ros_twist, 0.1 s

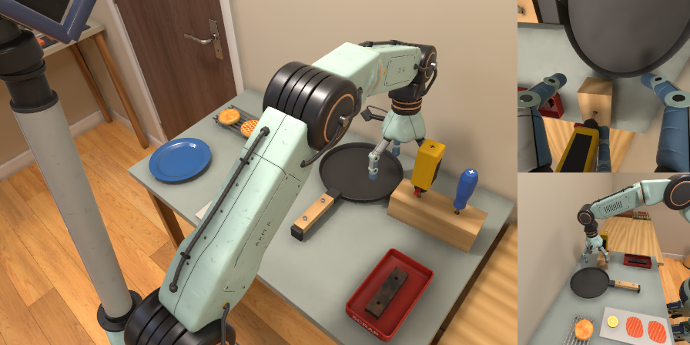R 565 94 107, -11 -14 -98, 96 -28 -7, 119, tips 0 -67 146, 58 33 146, -58 35 147. Base. Camera -15 -277 768, 34 62 -70, 81 -58 -12

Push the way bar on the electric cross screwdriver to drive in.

twist: {linear: {x: 0.069, y: 0.032, z: 0.050}, angular: {x: 0.03, y: 0.03, z: 0.02}}
gripper: {position: 0.119}
thumb: {thumb_x: 0.000, thumb_y: 0.000, thumb_z: 0.000}
index: {index_x: 0.000, index_y: 0.000, index_z: 0.000}
middle: {middle_x: 0.000, middle_y: 0.000, middle_z: 0.000}
cmd_vel: {linear: {x: 0.000, y: 0.000}, angular: {z: 0.00}}
